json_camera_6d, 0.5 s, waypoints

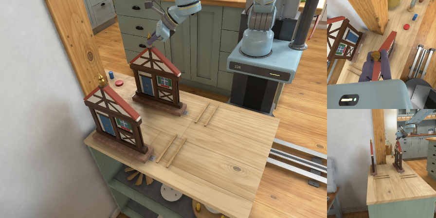R -51 -272 889, -71 51 49, 2 -67 74, 17. Base. Camera 716, -9 -74 -67
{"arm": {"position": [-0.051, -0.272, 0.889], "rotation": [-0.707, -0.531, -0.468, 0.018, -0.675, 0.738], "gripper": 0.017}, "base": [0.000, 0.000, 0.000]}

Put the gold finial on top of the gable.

{"arm": {"position": [-0.050, -0.264, 0.896], "rotation": [-0.714, -0.526, -0.462, 0.019, -0.675, 0.738], "gripper": 0.000}, "base": [0.000, 0.000, 0.000]}
